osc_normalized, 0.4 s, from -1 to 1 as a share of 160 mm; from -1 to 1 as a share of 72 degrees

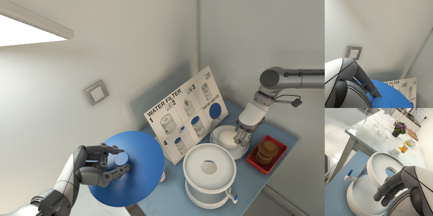R 603 -374 218, 0 0 -100, -6 100 0, 57, tips 13 14 134, 26 87 136, 7 87 135, -11 43 71. L 639 58 491, -7 -81 -59, -100 8 0, 14, tips 15 -29 133, 16 -72 135, 7 -49 68, -11 -46 60. Base. Camera 379 54 889, 61 -28 -74, -55 -83 -14

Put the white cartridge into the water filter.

[0.258, 0.511, 0.002, -0.006, 0.000, -0.146, -0.09, 0.000, 0.000, 0.000, 0.000, 0.000, 0.000, 0.000, 0.000, 0.000, 0.000, 0.000, 0.000, -0.002, 0.002, 0.001, 0.000, 0.000, 0.000, 0.99, 0.000, 0.000, 0.000, 0.000, 0.000, 0.000, 0.000, 0.000, 0.000, 0.000, 0.000, 0.000, 0.000, 0.000, 0.000]
